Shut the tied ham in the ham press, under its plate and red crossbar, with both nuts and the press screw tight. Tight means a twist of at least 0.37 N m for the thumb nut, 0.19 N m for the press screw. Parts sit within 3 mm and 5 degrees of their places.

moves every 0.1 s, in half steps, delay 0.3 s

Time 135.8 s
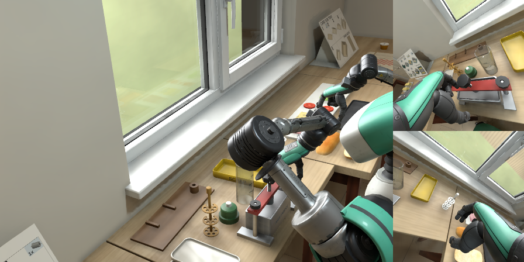C527 R609661590500600500431500572044t515518624i523576625m506577625r490540566l478539560e700652562 L554677522500600500600500497044t515496624i514417626m506457574r490460566l478461559e528611458

Li502499500
hold
hold
hold
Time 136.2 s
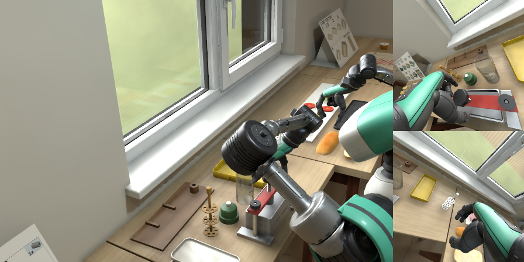C527 R609661591501600500431501572044t515518624i523576625m506577625r490540566l478539560e700652562 L546678528500600499600500497047t515496624i513410625m506457574r490460566l478461559e525614459

L530496525e526492526
L561492543
L575494532
L568498502
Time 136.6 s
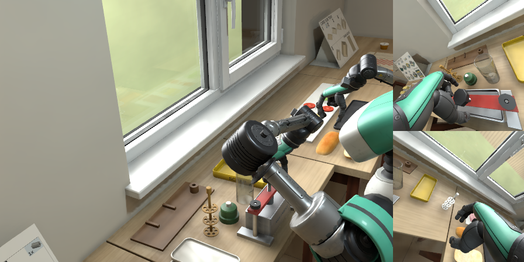C527 R609661590501600500431501572044t515518624i523576625m506577625r490540566l478539560e700652562 L546678528500600500600500497047t515496624i515411625m506457574r490460566l478461559e525614458

L552500470
L533500446i498506501
L503500436i497505501
L475500442i497500500e473490456
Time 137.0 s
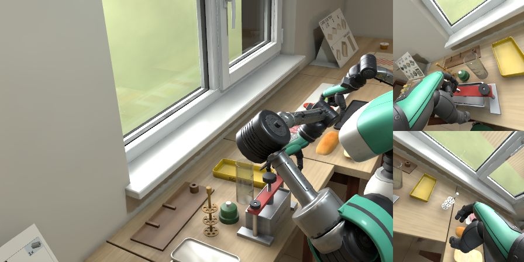C527 R609662591501600500431501572044t515518624i523576625m506577625r490540566l478539560e700652562 L559678534500600500600500497049t515496624i517406625m506457574r490460566l478461559e534612468

L453500465i497497500
L443502492i497494499
L449502525i499493499
L466500545i501494499
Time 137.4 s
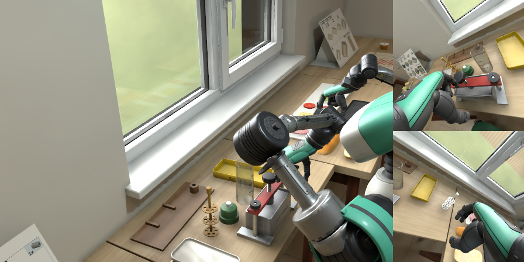C527 R609661590500600500431500572044t515518624i523576625m506577625r490540566l478539560e700652562 L561677523500600500600500496044t515496624i515416626m506457574r490460566l478461559e531610462

L496500555
L522500551i503501500
L547500530i502504501
L558500505i502506501
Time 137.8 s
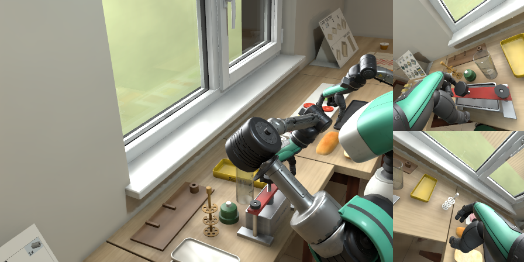C527 R608661590501600500431501572044t515518624i523576625m506577625r490540566l478539560e700652562 L551678528500600500600500497049t515496624i513407625m506457574r490460566l478461559e528612460

L551500475i500509502e519488506
L535500450i498512501e504484485
L507502435i495511501
L475502439i494504500
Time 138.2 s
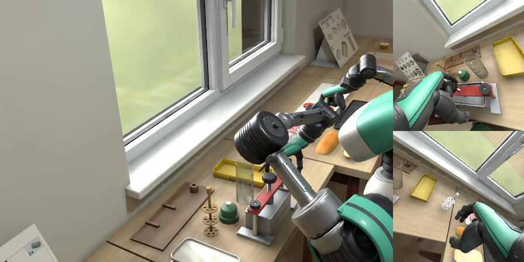C527 R609661591501600500431501572044t515518624i523576625m506577625r490540566l478539560e700652562 L560678534500600500600500496051t515496624i519403625m506457574r490460566l478461559e533613468

L451500464i497499500
L440502492i498497500
L435504523i500495499
L437506543i501495499
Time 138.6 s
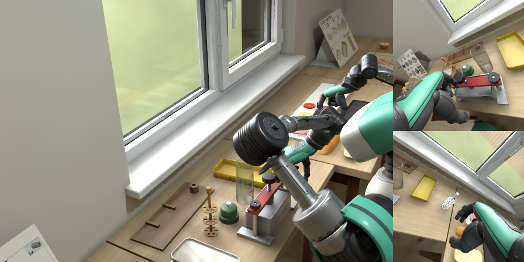C527 R609661590500600500431500572044t515518624i523576625m506577625r490540566l478539560e700652562 L560678523500600500600500496044t515496624i515417626m506457574r490460566l478461559e531611463

L459504535i502496499
Li501498500
hold
hold
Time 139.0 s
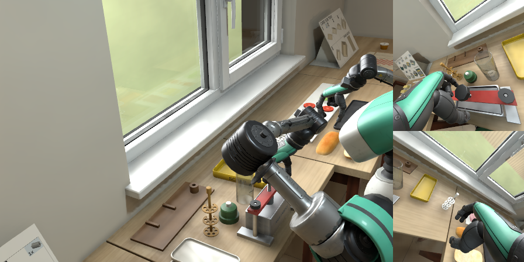C527 R609661590500600500431501572044t515518624i523576625m506577625r490540566l478539560e700652562 L547679528500600499600500497046t515496624i514412625m506457574r490460566l478461559e525614458

L500498500
hold
Lt500498500i500504500
L500498500500502500500t500492500i500509500
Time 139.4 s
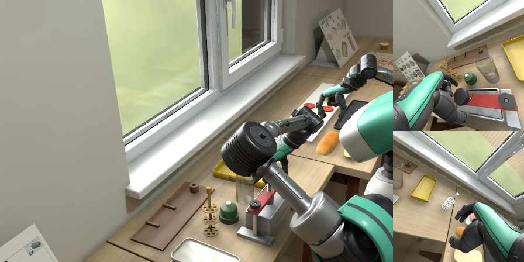C527 R609661590500600500431501572044t515518624i523576625m506577625r490540566l478539560e700652562 L547679528500600500600500497047t515496624i515410625m506457574r490460566l478461559e525614459

Lt500488500i500513500
Lt500489500i500513500
Lt500490500i500512500
L499500498500502500500t500491500i500512500e504494495
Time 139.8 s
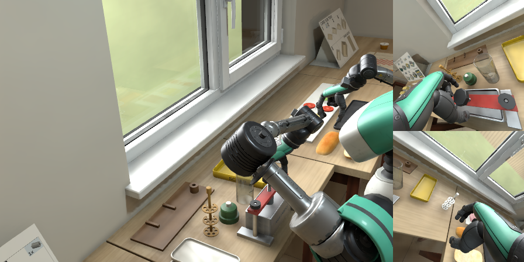C527 R609661590501600500431501572044t515518624i523576625m506577625r490540566l478539560e700652562 L546679528500600500600500496040t515491624i515416625m506457574r490460566l478461559e525614459

L499500498500504500500t500491500i500505500
L500500500500512500500t500493499i501510498
L500500500500526500500t503471491i505530489m500500497r500500498l501500498
L500500500500554500500t505453479i509547475r500500497
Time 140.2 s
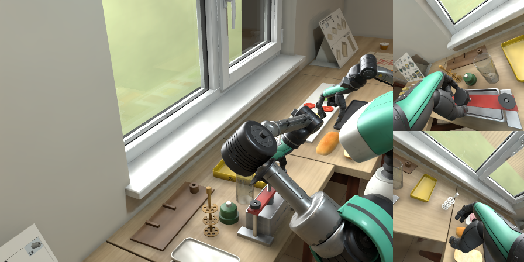C527 R609661590501600500431501572044t515518624i523576625m506577625r490540566l478539560e700652562 L546679528500600500600500495025t515482625i515427626m506457574r490460566l478461559e525614458

L500500500500580497500t506448474i509550470m500500497l501500497
L501500502500592497500t507447472i510552468m500500497r500500497e449528426
L501500502502594499500i511553468m500500497r500500497l500500498
L500498503502596499500t506450474m500500497l500500498
